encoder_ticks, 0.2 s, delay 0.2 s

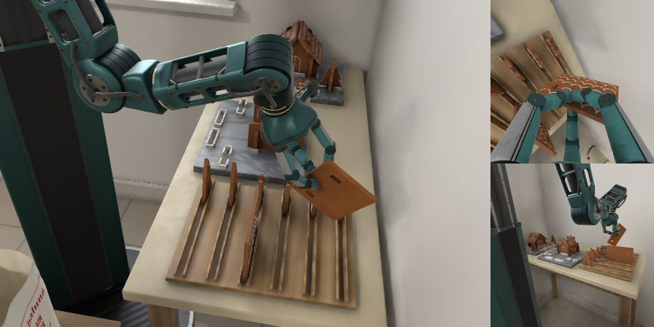R joints -40 15 98 31 -106 52, 401 341 164, 42 36 -84, 91 -24 35, 3, tips 0 -7 150, 6 4 149, -13 8 152. Torso joints 756. Base. Camera 823 -107 658, -64 45 -62, 54 84 5
1595,2218,3168,2405,843,2636,3,0,-7,150,6,4,149,-13,8,152,756,0,0,2048

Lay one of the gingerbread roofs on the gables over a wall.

1469,2164,3276,2201,856,2255,0,0,5,143,-8,-5,138,8,-5,138,756,0,0,2048
